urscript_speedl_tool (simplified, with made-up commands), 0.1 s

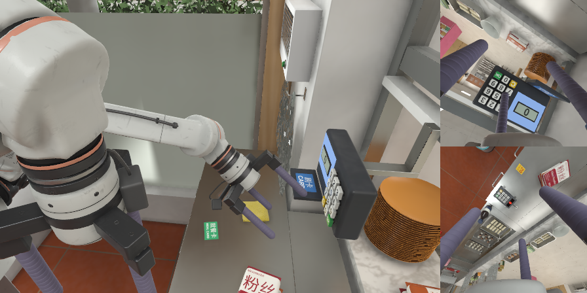R -131 304 179, 0 100 0, 13 0 99, 116. L 130 465 412, 72 64 -29, -24 61 76, 116. Camera 883, -1 57 82, 100 1 0

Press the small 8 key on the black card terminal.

right: speedl(in_tool([0.000, -0.001, 0.000, 0.00, 0.00, 0.00]), a=5)
right: rq_move(0)
left: speedl(in_tool([0.027, -0.037, 0.072, 0.24, -0.05, -0.19]), a=5)
left: rq_move(0)
